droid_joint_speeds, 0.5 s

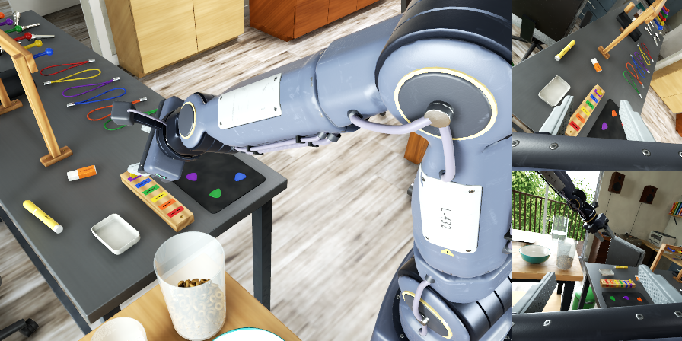R joints 9 3 -10 134 73 74 19, 342 -94 299, 28 96 -7, 91 -24 33, 110. L joints -7 6 -21 116 127 -2 73, 530 336 246, 80 5 -59, 43 -74 52, 61. Torso joints 537. Camera -7 592 691, 55 -51 -66, -69 -72 -1

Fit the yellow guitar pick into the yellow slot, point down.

[0.00, -0.01, 0.00, 0.01, 0.00, 0.00, 0.00, 0.00, -0.14, 0.73, 0.03, -0.74, 0.42, -0.67, 0.33, 0.62, 0.000]
